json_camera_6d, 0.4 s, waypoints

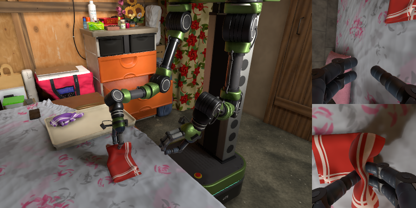R -186 205 1060, -6 95 32, -46 -31 83, 4, tips 0 -12 143, 12 9 146, -12 10 146. L 38 173 828, -83 56 2, 46 65 60, 20, tips 0 19 145, 12 -18 146, -12 -18 146. Base. Camera 1192, 0 -91 -41
{"right": {"position": [-0.186, 0.205, 1.060], "rotation": [-0.886, 0.100, -0.453, -0.461, -0.309, 0.832], "gripper": 0.004, "thumb": [0.000, -0.012, 0.143], "index": [0.012, 0.009, 0.146], "middle": [-0.012, 0.010, 0.146]}, "left": {"position": [0.038, 0.173, 0.828], "rotation": [-0.326, -0.506, 0.798, 0.457, 0.655, 0.602], "gripper": 0.020, "thumb": [0.000, 0.019, 0.145], "index": [0.012, -0.018, 0.146], "middle": [-0.012, -0.018, 0.146]}, "base": [0.000, 0.000, 0.000]}

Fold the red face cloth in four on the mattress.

{"right": {"position": [-0.170, 0.232, 1.038], "rotation": [-0.882, 0.070, -0.465, -0.440, -0.473, 0.763], "gripper": 0.001, "thumb": [0.000, 0.012, 0.130], "index": [0.012, -0.012, 0.135], "middle": [-0.012, -0.013, 0.135]}, "left": {"position": [0.038, 0.173, 0.828], "rotation": [-0.326, -0.506, 0.799, 0.457, 0.655, 0.602], "gripper": 0.020, "thumb": [0.000, 0.019, 0.145], "index": [0.012, -0.018, 0.147], "middle": [-0.012, -0.018, 0.146]}, "base": [0.000, 0.000, 0.000]}
